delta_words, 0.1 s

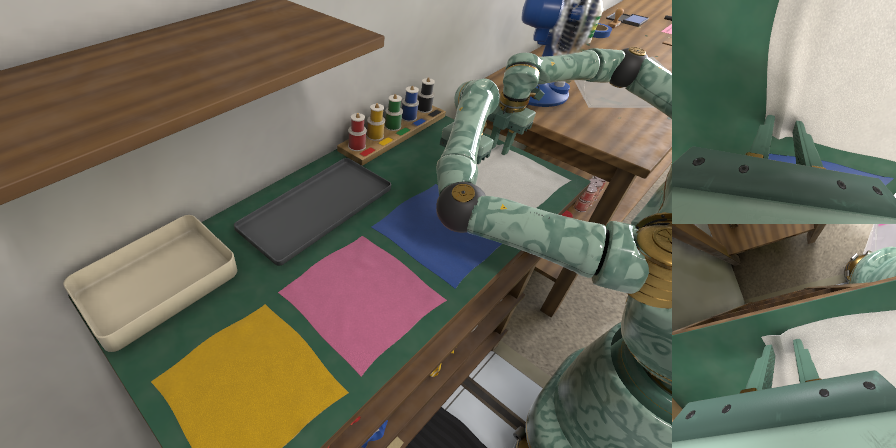R 438 666 993, 0 100 1, 68 1 -73, 27. L 302 666 869, 0 100 1, 68 0 -74, 27. Base. Camera 1480, 0 69 72, 100 0 0

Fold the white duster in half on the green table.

R down 4 tipaway 0 close 3 L left 1 down 3 away 1 tipaway 0 close 3 B500500500
